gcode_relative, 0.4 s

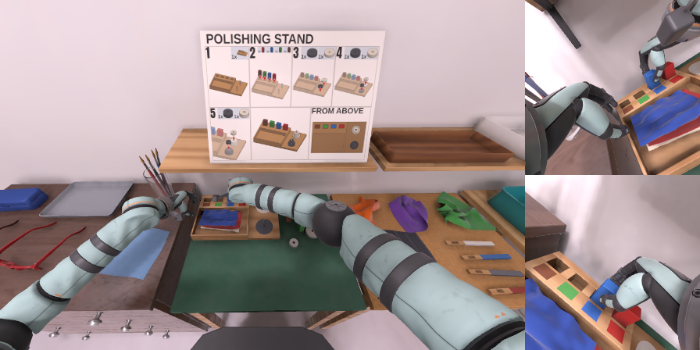R 611 134 72, 9 25 -96, 99 11 12, 14, tips 13 24 104, 16 51 106, 4 51 105. L 517 253 114, 17 -27 -95, -99 -5 -16, 37, tips 13 -15 105, 18 -64 105, 3 -64 106. Base. Head 0 37. Camera 142 2 641, 72 0 -70, 0 -100 0

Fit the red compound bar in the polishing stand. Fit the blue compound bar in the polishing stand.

T1 G91 G1 X-0.5 Y-0.4 Z-6.9 A-0.6 B-0.4 C0.0 S0.3
T2 G91 G1 X0.0 Y0.0 Z0.0 A0.0 B0.0 C0.0 S36.5
